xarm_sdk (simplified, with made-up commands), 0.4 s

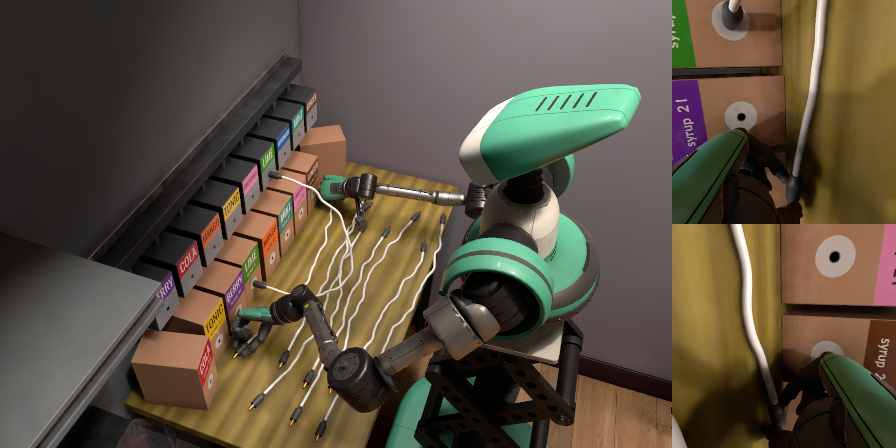R 598 -406 13, 26 -69 -68, 94 35 0, 9, tips 15 30 123, 16 65 124, 6 43 74, -10 41 66, -21 39 59. L 588 231 18, 25 70 -67, -93 37 3, 11, tips 15 -28 124, 15 -66 125, 7 -43 73, -10 -40 65, -22 -39 59. Base. Camera 45 981 1264, 27 -68 -68, -93 -36 0
right.set_servo_cartesian([597.5, -405.8, 13.2, 180.0, 47.4, 110.6])
right.set_gripper_position(77)
right.move_thumb(15.4, 30.4, 123.5)
right.move_index(15.8, 64.9, 124.3)
right.move_middle(5.9, 43.3, 73.8)
right.move_ring(-9.7, 40.5, 65.7)
right.move_little(-21.4, 39.5, 59.1)
left.set_servo_cartesian([587.7, 231.0, 17.9, 177.1, 47.9, -113.8])
left.set_gripper_position(98)
left.move_thumb(15.3, -28.4, 123.7)
left.move_index(15.5, -65.5, 124.8)
left.move_middle(6.6, -43.4, 73.1)
left.move_ring(-9.8, -40.4, 64.9)
left.move_little(-21.6, -39.2, 58.7)
base.move(0.0, 0.0, 0.0)

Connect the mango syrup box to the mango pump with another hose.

right.set_servo_cartesian([597.7, -406.0, 13.4, 179.8, 47.5, 110.3])
right.set_gripper_position(139)
right.move_thumb(15.0, 24.9, 124.5)
right.move_index(14.6, 68.1, 125.3)
right.move_middle(5.6, 43.5, 74.0)
right.move_ring(-9.8, 40.6, 66.7)
right.move_little(-21.2, 39.5, 59.9)
left.set_servo_cartesian([588.3, 230.1, 11.6, 179.8, 48.0, -108.1])
left.set_gripper_position(136)
left.move_thumb(15.3, -25.4, 124.7)
left.move_index(15.5, -68.5, 125.8)
left.move_middle(6.6, -43.4, 74.1)
left.move_ring(-9.8, -40.4, 65.9)
left.move_little(-20.5, -39.2, 58.8)
base.move(0.2, 0.0, 0.0)
